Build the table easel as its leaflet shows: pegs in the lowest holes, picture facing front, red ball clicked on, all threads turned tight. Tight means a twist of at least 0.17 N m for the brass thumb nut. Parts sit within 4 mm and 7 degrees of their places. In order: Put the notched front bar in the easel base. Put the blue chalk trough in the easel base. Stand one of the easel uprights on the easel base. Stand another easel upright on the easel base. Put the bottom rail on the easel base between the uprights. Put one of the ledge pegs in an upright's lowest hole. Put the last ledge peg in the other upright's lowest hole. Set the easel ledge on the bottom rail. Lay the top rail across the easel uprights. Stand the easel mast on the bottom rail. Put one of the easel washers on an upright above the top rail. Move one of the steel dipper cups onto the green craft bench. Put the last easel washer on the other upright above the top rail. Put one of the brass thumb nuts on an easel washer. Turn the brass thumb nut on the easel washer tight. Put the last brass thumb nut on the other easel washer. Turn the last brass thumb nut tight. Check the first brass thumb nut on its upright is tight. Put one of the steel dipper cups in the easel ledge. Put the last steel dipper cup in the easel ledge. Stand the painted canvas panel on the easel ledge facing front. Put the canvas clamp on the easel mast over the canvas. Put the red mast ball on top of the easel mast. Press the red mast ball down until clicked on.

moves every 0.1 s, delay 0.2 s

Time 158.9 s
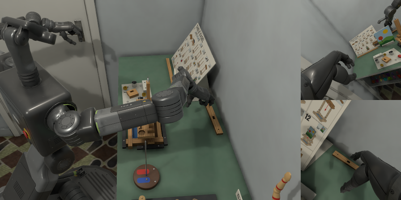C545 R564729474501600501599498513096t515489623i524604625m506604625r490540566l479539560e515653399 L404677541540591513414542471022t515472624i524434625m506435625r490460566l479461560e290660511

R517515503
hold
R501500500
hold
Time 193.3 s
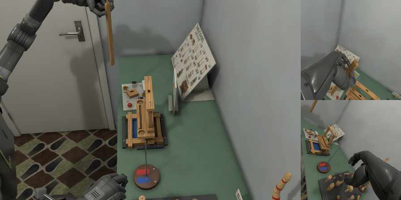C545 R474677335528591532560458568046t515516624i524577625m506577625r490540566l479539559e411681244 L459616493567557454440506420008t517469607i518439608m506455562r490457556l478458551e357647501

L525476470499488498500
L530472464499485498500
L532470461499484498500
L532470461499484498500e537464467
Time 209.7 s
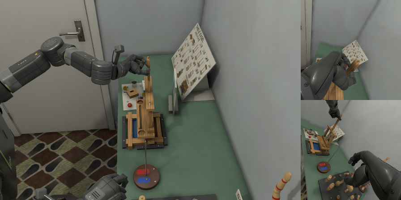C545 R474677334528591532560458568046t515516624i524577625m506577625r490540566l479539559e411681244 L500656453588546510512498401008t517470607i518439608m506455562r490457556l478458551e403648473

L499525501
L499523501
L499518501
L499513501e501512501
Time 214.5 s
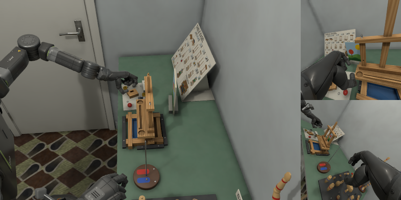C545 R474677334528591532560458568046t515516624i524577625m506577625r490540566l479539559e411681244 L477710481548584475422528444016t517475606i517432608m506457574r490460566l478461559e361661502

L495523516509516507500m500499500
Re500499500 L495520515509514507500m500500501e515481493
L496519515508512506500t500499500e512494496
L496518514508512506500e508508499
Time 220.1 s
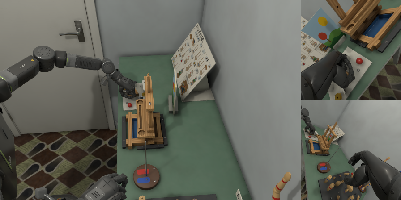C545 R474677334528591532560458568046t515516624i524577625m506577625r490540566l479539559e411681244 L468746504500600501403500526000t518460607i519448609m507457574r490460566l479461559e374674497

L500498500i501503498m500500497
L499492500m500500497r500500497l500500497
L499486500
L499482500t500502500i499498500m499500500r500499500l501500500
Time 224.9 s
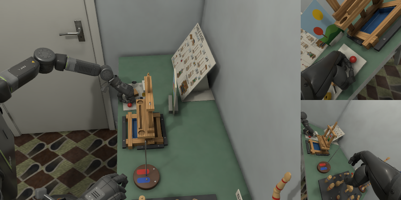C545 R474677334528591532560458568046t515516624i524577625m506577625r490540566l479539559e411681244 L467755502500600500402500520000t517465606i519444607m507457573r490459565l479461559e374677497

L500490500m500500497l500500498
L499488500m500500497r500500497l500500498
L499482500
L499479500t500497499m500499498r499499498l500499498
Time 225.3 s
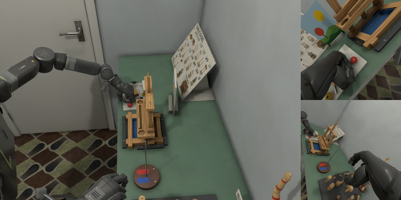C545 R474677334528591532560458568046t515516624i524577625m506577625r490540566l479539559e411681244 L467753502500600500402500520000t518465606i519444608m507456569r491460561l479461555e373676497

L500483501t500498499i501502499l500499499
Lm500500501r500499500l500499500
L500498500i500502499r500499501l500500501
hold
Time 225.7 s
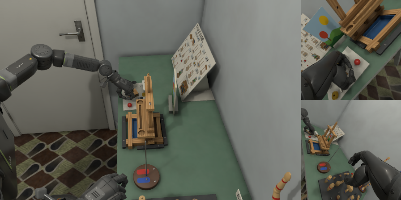C545 R474677334528591532560458568046t515516624i524577625m506577625r490540566l479539559e411681244 L467747502500600500402500520000t518465606i519444608m507456566r490459559l479460553e372672498

hold
L503485498501500500500
L507470497502500499500e502482500
L512455496502499498500e503474499
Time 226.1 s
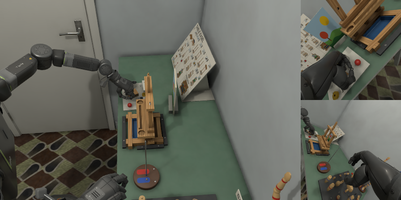C545 R474677334528591532560458568046t515516624i524577625m506577625r490540566l479539559e411681244 L467746502500600500402500520000t518465606i519444608m507456567r490458560l478460554e372672498

L513450494502499499500e504472497
L514446494502499499500e505472496
L514445494502499499500
L514446495502499499500
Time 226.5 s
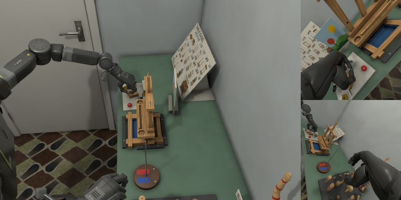C545 R474677334528591532560458568046t515516624i524577625m506577625r490540566l479539559e410681244 L471732501502600503402501519000t518465606i519444608m507456567r490458560l478460554e373664498

L514445494502499498500
L514445493502499498500
L514446491502499499500e511476489
L515447485502500499500e514473486
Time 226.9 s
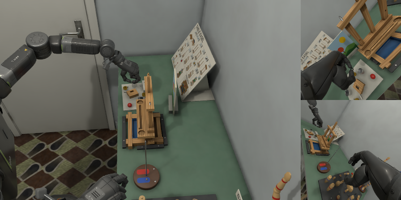C545 R474677334528591532560458568046t515516624i524577625m506577625r490540566l479539559e411681244 L477710498503600505402502518000t518465606i519444608m507456567r490458560l478460554e375654496

L515450479
L516456472
L519461467
L526473464498501502500
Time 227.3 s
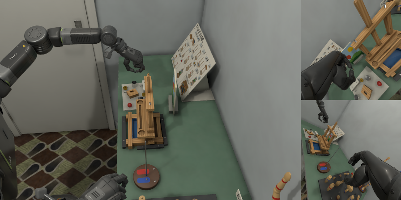C545 R474677334528591531560458568046t515516624i524577625m506577625r490540566l479539559e411681244 L483690493505600508402503517000t518465606i519444608m507456567r490458560l478460554e380645491

L531486463495502503500
L527502470495502503500e533503473
L518512481497501502500
L508510493
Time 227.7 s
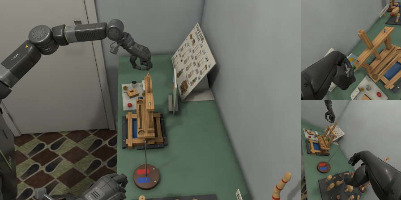C545 R474677334528591532560458568046t515516624i524577625m506577625r490540566l479539559e411681244 L493679479503600505402502518000t518465606i519444608m507456567r490458560l478460554e391641481

L501505499499500500500
hold
hold
L499499500
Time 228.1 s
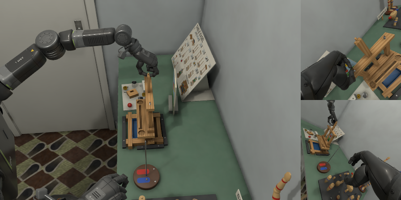C545 R474678334528591532560458568046t515516624i524577625m506577625r490540566l479539559e411681244 L498682474501600502402500519000t518465606i519444608m507456567r490458560l478460554e397642477

hold
hold
hold
hold
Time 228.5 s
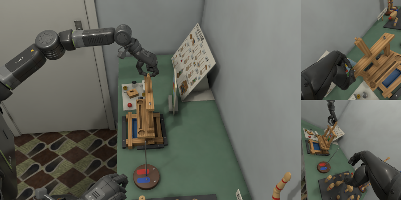C545 R474677334528591532560458568046t515516624i524577625m506577625r490540566l479539559e411681244 L498682474501600502402501519000t518465606i519444608m507456567r490458560l478460554e397642477

hold
L498502502
L498505503499501500500
L498506502
L499505502
L499505501
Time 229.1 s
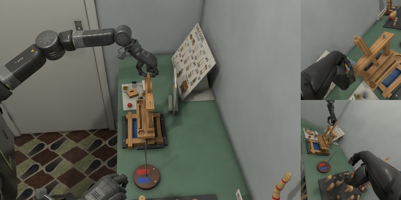C545 R474677334528591532560458568046t515516624i524577625m506577625r490540566l479539559e411681244 L498684474501600501402501520000t518465606i519444608m507456567r490458560l478460554e397643477

L499505501
L499505500
L499504501
L499503501
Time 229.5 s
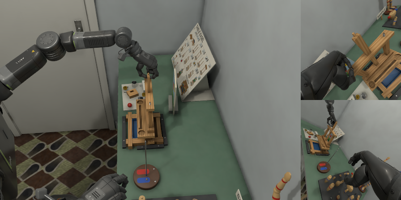C545 R474677334528591532560458568046t515516624i524577625m506577625r490540566l479539559e411681244 L498686474501600501402500520000t518465606i519444608m507456567r490458560l478460554e397644478

hold
hold
L498499500
hold
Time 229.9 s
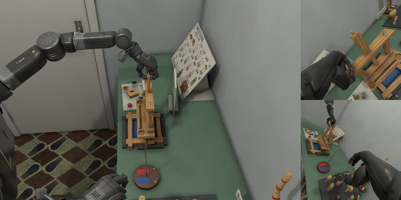C545 R474677334528591532560458568046t515516624i524577625m506577625r490540566l479539559e411681244 L498687474501600501402501520000t518465606i519444608m507456567r490458560l478460554e397645478

hold
Lt499499500
Lt500501500i500501500
Li500499500
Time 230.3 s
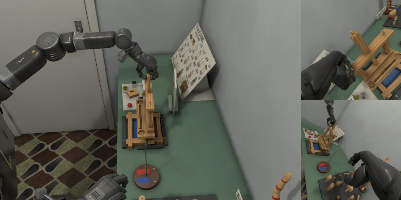C545 R474677334528591532560458568046t515516624i524577625m506577625r490540566l479539559e411681244 L498687474501600501402501520000t518465606i519444608m507456567r490458560l478460554e397645478

Lt501502500i500498500
Lt500503500i499496500
Lt500507502i499491500m500500502r500501503l500500502
Lt500505501m500500505r500501505
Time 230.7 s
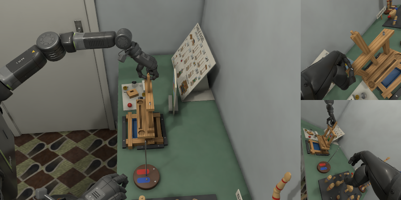C545 R474677334528591532560458568046t515516624i524577625m506577625r490540566l479539559e411681244 L498687474501600501402501520002t518467606i519443608m507456567r490458560l478460554e397645478

Lt500502500m500500505
Lm500500504l500500502
Lr500500502
Ll500500502
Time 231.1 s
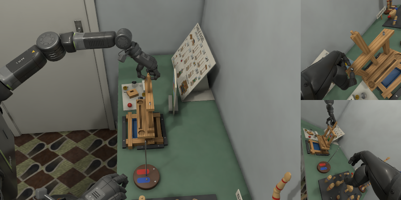C545 R474677334528591532560458568046t515516624i524577625m506577625r490540566l479539559e411681244 L498687474501600501402501520011t518472607i518434608m507456572r490459564l478460556e397645478

hold
L499494501
L499484501l501501501
L499476500
L498472500
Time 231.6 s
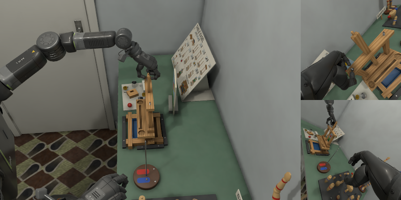C545 R474677334528591532560458568046t515516624i524577625m506577625r490540566l479539559e411681244 L498686474501600501402500520011t518471607i518434608m507456574r490459566l478460558e397645478

L498478500
L498488501
hold
hold
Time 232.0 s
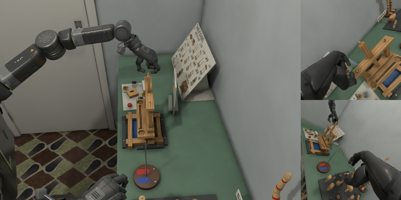C545 R474677334528591532560458568046t515516624i524577625m506577625r490540566l479539559e411681244 L498678474501600501402501520011t518471607i518434608m507456574r490459566l479461559e398642476

L499499501
hold
Lt500501501i500499502m499500501
Lt500507509i499491511m499499512
Lt501518516i500476517m498490532
Lt500532515i503467513m499461546
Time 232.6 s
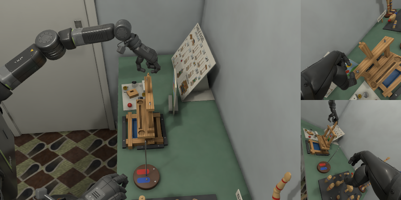C545 R474677334528591532560458568046t515516624i524577625m506577625r490540566l479539559e411681244 L498677474501600501402501520012t518472608i517433610m506457575r490459566l479461559e398641475

Lt498529508i506473504m501441536
Lt498521500i506487499m502457516
Lt498510498i504496499m502475502
Lm500490499
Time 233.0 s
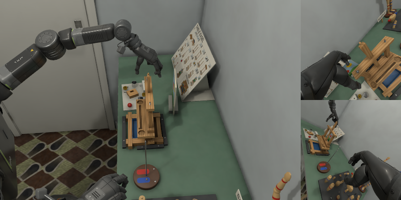C545 R474677334528591532560458568046t515516624i524577625m506577625r490540566l479539559e411681244 L498677474501600501402501520088t517506625i521397625m505409626r490459566l479461559e398641475

hold
Lt499493501i500504501m500504500
Lt499488501i500509501m500511500
Lt500488501i500513500m500512500
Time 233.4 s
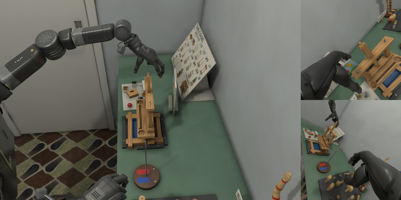C545 R474677334528591532560458568046t515516624i524577625m506577625r490540566l479539559e411681244 L498677474501600501402501520096t516512623i524395625m506395625r490459566l479461559e398641475

Lt500488500i500511500m500512500
Lt500488500i500511500m500512500
Lt500487500i500512500m500512500
Lt500488500i500511500m500512500
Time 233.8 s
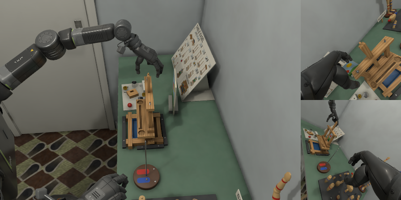C545 R474677334528591532560458568046t515516624i524577625m506577625r490540566l479539559e411681244 L498677474501600501402501520071t515496624i524410625m506410625r490459566l479461559e398641475

Lt500499500i500499500m500501500
Lt500495500i500501500m500502500r500500498l500500499
Lt500499500i500504500m500503500r500501500l500500501
L498499501t500496500i500505500m500505500r500500501l500500501
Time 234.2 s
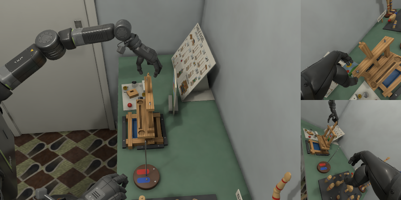C545 R474677334528591532560458568046t515516624i524577625m506577625r490540566l479539559e411681244 L498677474501600501402501520051t515486624i524418626m506420625r490459566l479461559e398641475

L497499501t500500499i500501500m500501500r500500501
Lt500494499i500502499m500502499r500500499l500500499
Lt500499500i500502500m500501500r499500500l501500500
Lt500498500i500503500m500502500r500500499l500500499
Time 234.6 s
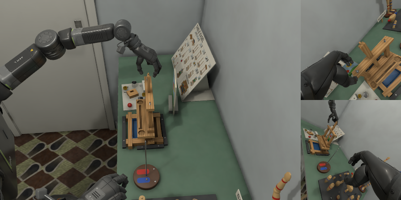C545 R474677334528591532560458568046t515516624i524577625m506577625r490540566l479539559e411681244 L497677474501600501402501520044t515482624i524423626m506424625r490460566l479461560e398641476

L499499501t500502500i500501500m500500501r500500501
Lt500501500l500500501 B504503500
Ll500500501 B515509500
B529518500
B540525500
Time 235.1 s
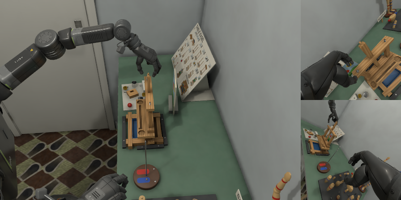C545 R474677334528591532560458568046t515516624i524577625m506577625r490540566l479539559e411681244 L497677474501600501402501520041t515481624i524425625m506425626r490460566l478461559e398641476

B544528501
B544527501
B537523500
B525516500
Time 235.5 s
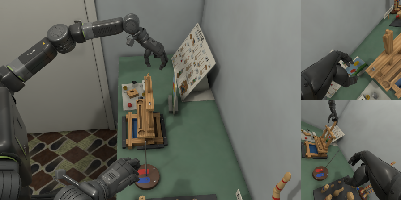C545 R484678351528591531560458568046t515516624i524577625m506577625r490540566l479539559e422680259 L508678490501600501402501520041t515481624i524425625m506425626r490460566l478461560e408642491

B510507500
hold
hold
hold
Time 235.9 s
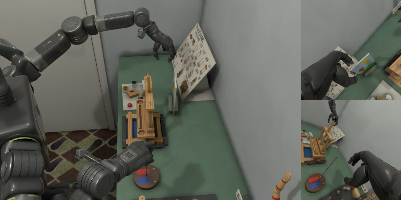C545 R493678363528591531560458568046t515516624i524577625m506577625r490540566l479539559e429682271 L516678503501600500402500520041t515481624i524425625m506425626r490460567l478461560e415641503

hold
hold
hold
hold
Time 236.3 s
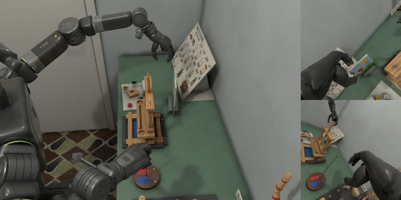C545 R491677360528590532560457568046t515516624i524577625m506577625r490540566l479539559e428681270 L515677500501600501402501520041t515481624i524425625m506425626r490460567l478461560e415642502

hold
hold
hold
L492509507500502500500
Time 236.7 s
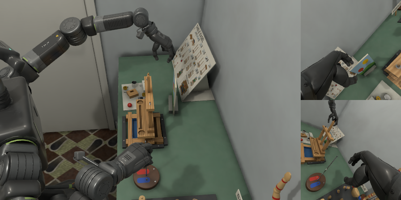C545 R492677361528591532560458568046t515516624i524577625m506577625r490540566l479539559e429681270 L515677501501600501402501520041t515481624i524425625m506425626r490460567l478461560e415641502

L485520514500505500500
L477530522500507500500
L474535525499508500500
L472538526499509500500
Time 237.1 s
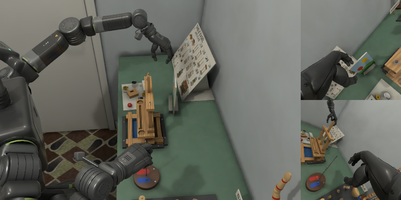C545 R492678361528591532560458568046t515516624i524577625m506577625r490540566l479539559e429681270 L513681503501600501403500523041t515481624i524425625m506425626r490460567l478461560e413643506

L472539525499509500500e477522523
L472538525500509500500e478519519
L472539525500509501500
L472537526500509500500
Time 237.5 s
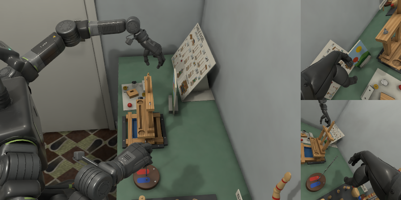C545 R492677361528591532560458568046t515516624i524577625m506577625r490540566l479539559e429681270 L503695513501600500406501534041t515481624i524425625m506425626r490460567l478461560e404652516

L471541526500509501500
L472538526500509500500
L473539525499509500500
L472539526499509500500
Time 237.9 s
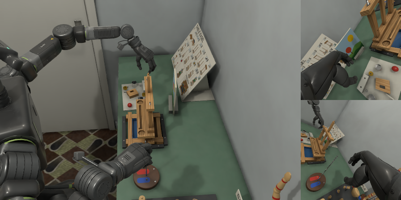C545 R492677361528591532560458568046t515516624i524577625m506577625r490540566l479539559e428680270 L492711523501600501411500545041t515481624i524425625m506425626r490460567l478461560e396660522

L473538525500509500500e491519505
L475538523500508500500e493517503
L479537519500507501500
L487532512
